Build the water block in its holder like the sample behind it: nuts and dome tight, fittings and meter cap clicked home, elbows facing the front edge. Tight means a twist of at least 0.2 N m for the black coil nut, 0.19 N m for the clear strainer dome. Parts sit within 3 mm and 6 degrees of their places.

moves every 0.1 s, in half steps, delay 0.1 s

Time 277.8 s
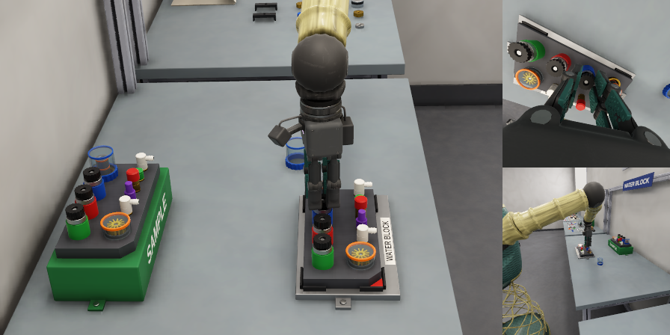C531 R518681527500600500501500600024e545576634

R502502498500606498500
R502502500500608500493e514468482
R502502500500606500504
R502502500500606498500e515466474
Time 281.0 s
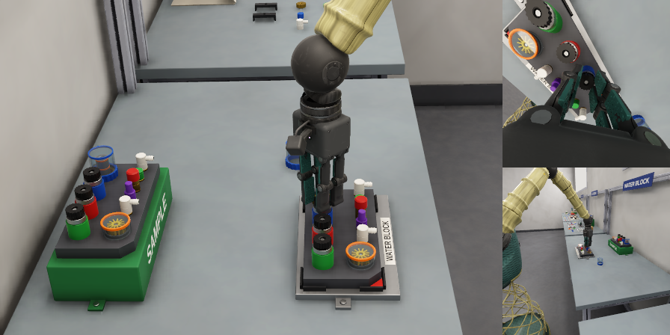C531 R518681526500600499440501580024e593537564

hold
R500500500500500500500
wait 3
R500500500500490500510
R500502502502452500506
R499502504502412500500
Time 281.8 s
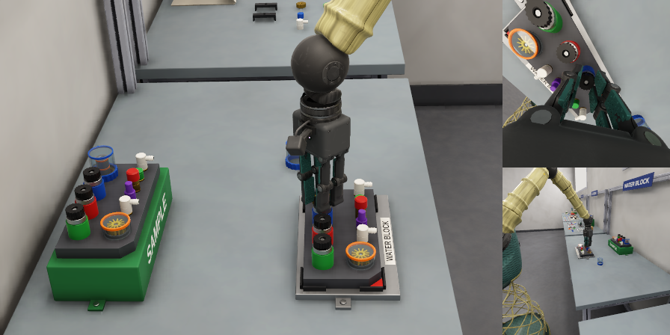C531 R518681526500600499435501576033e591537566

R500500502500392500500e454496568
R500500500498390500500
R500500500498390500500
R502498498500390502500e454506568
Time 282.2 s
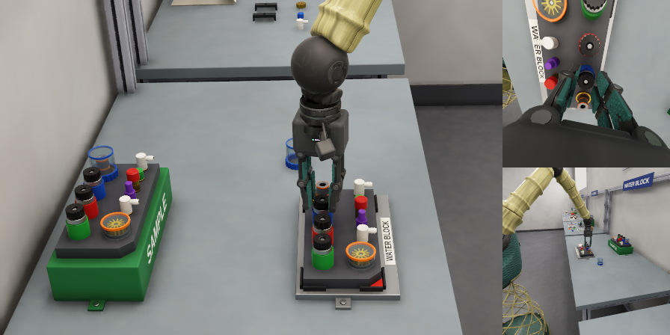C531 R518681527500600500400500506030e582537580

R502498498500392502500
R500500500498392500500
R500502500498392498500e452524568
R500500498500392500500e454526568
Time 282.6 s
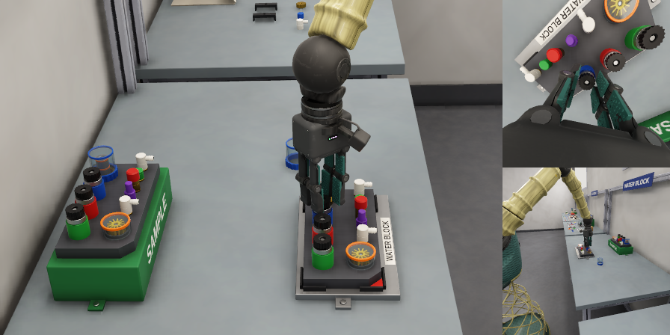C531 R518681527500600500428500430030e572540595

R502500498500390502500
R502498498500390500500
R500500498500392500500e457536561
R500500500498392500500
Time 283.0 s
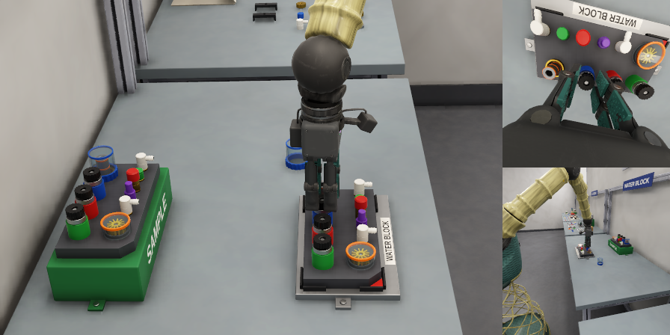C531 R518681527500600500503500400030e562547608

R500500500498390500500
R502500500500390500500e466542550
R502500498500392502500
R500500500500392502500e471544545
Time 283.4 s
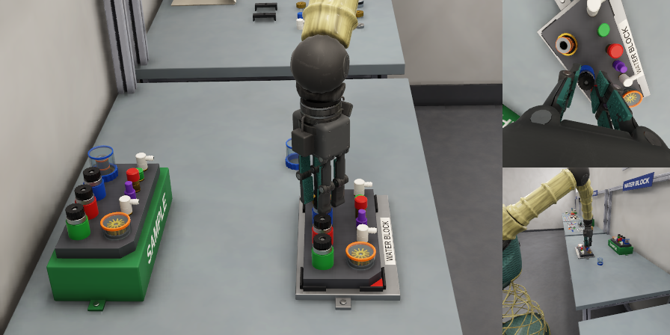C531 R518681527500600500576500435030e555556619

R500500500500390500500
R500500500500390500500
R500500498498392500500e477542534
R502500498498392500500
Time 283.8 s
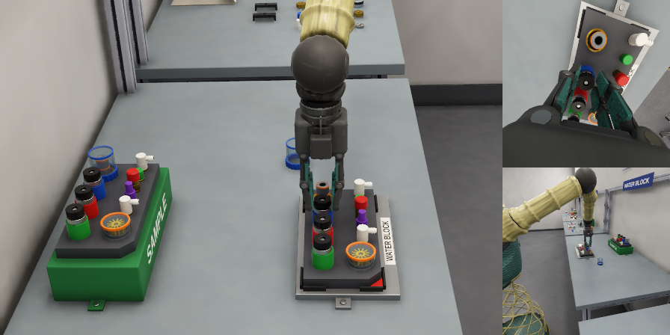C531 R518681527500600500599500512030e549565627

R500500500500392502500e482538529
R500500500500394502500
R502500498500396500500e486536522
R502500498500396500500
